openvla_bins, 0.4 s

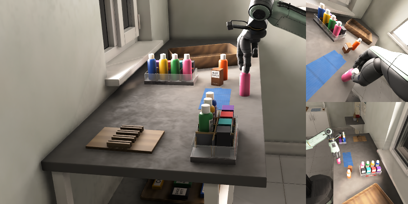R 343 -131 1405, 6 94 34, 3 -34 94, 19, tips 19 36 148, 30 75 150, 8 74 150, -13 48 79. Base. Camera 482, -6 -94 -34

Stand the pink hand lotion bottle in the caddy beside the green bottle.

128 128 128 128 128 128 33 128 129 128 128 127 128 128 128 128 128 128 128 128 128 128
